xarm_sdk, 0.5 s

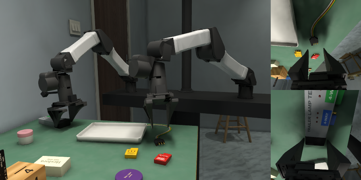R 520 -387 22, 0 12 -99, -99 14 2, 75. L 530 50 62, 33 21 -92, -49 87 2, 49. Camera 1193 294 293, -88 -44 -16, -44 90 -3
right.set_servo_cartesian([520.1, -386.7, 21.6, 179.1, 6.6, -98.0])
right.set_gripper_position(845)
left.set_servo_cartesian([529.8, 49.8, 61.8, 178.5, 22.9, -151.4])
left.set_gripper_position(555)

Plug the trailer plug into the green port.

right.set_servo_cartesian([522.7, -386.5, 26.9, 180.4, -13.3, -97.7])
right.set_gripper_position(843)
left.set_servo_cartesian([529.9, 49.8, 26.4, 178.9, 18.7, -148.5])
left.set_gripper_position(559)
